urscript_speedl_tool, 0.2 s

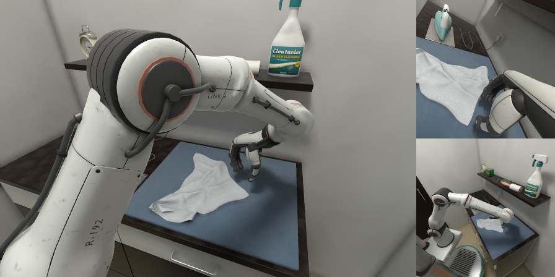R 130 487 585, 1 100 0, -51 0 86, 48, tips 21 32 177, 34 101 178, 9 101 178, -14 57 94, -30 56 85. Camera 578, 0 51 86, 100 0 0

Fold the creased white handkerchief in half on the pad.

speedl(in_tool([0.013, 0.012, 0.043, -0.04, -0.01, -0.04]), a=5)
rq_move(163)
set_thumb([0.000, 0.000, 0.000])
set_index([0.000, 0.000, 0.000])
set_middle([0.000, 0.000, 0.000])
set_ring([0.000, 0.000, 0.000])
set_little([0.000, 0.000, 0.000])
